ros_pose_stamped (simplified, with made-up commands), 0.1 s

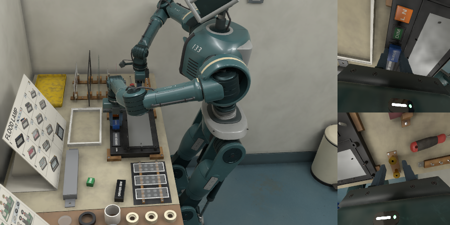R 303 -292 85, 1 0 -100, -1 -100 0, 44. L 420 -67 58, 1 1 -100, -100 -1 -1, 29. Base. Camera 428 1299 1124, -14 -79 -59, -99 13 7
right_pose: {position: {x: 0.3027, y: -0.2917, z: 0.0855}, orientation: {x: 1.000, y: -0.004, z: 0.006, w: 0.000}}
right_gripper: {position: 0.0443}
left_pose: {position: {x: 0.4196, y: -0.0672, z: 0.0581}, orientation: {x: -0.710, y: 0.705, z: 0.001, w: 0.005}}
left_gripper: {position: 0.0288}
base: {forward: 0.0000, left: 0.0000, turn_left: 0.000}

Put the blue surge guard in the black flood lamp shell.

left_pose: {position: {x: 0.4195, y: -0.0672, z: 0.0521}, orientation: {x: -0.710, y: 0.705, z: 0.000, w: 0.006}}
left_gripper: {position: 0.0169}
